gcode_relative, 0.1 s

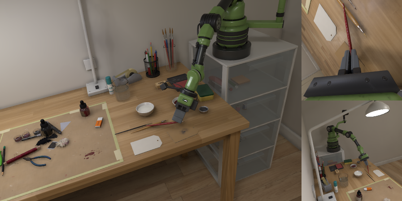R 467 -103 39, 47 -28 -84, -88 -25 -41, 3. Camera 1116 193 606, -71 -44 -55, -45 88 -13

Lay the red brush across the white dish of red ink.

G91 G1 X-6.3 Y7.4 Z0.2 A-0.3 B1.9 C0.2 S0.3
